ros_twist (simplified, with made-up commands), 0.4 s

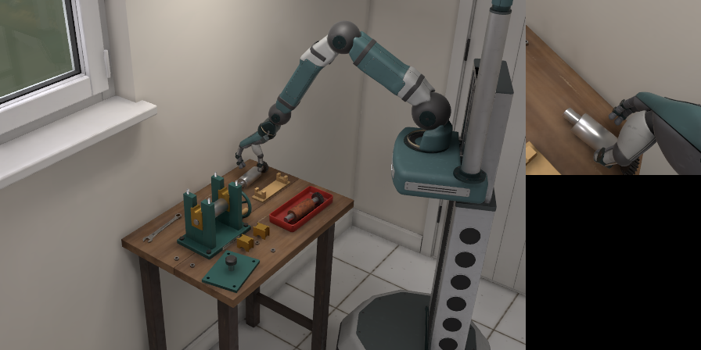R 637 -95 60, -6 12 -99, 94 -33 -9, 57, tips 15 11 125, 24 83 125, 6 83 125. Base. Camera 168 1896 1266, 18 -84 -52, -98 -21 0

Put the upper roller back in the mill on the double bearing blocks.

twist: {linear: {x: -0.002, y: 0.007, z: -0.085}, angular: {x: 0.00, y: 0.01, z: 0.02}}
gripper: {position: 0.057}
thumb: {thumb_x: 0.000, thumb_y: 0.000, thumb_z: 0.000}
index: {index_x: 0.000, index_y: 0.000, index_z: 0.000}
middle: {middle_x: 0.000, middle_y: 0.000, middle_z: 0.000}
cmd_vel: {linear: {x: 0.000, y: 0.000}, angular: {z: 0.000}}
